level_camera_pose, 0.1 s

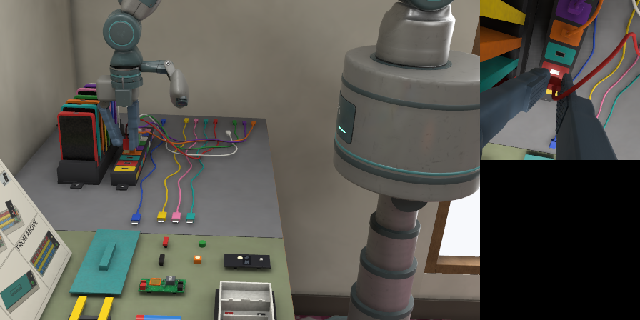R -224 460 1111, 1 100 2, 100 -1 1, 15. Base. Camera 539, 2 40 91, 100 -4 0
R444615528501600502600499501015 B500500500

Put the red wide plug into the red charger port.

R444617528501600501600499501000
